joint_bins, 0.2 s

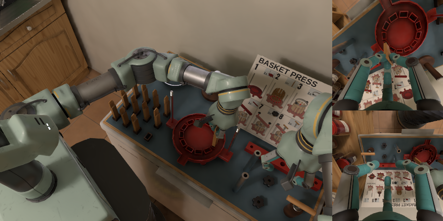R joints 121 46 -97 91 -117 132 102, 488 -286 363, 0 0 -100, 23 97 0, 44, tips 0 -30 146, 26 15 146, -26 15 147. L joints 89 -1 -79 73 -140 128 133, 519 -64 192, -1 3 -100, -27 96 3, 4, tips 0 13 148, 7 -5 147, -7 -5 147. Torso joints 408. Base. Camera 141 -289 990, 31 42 -85, 78 -63 -3

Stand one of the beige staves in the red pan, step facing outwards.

128 128 128 128 128 128 128 79 128 128 128 128 128 128 128 128 128 126 128 128 129 127 127 129 0 128 128 128 128 128 128 128 128 128 128 128 128 128
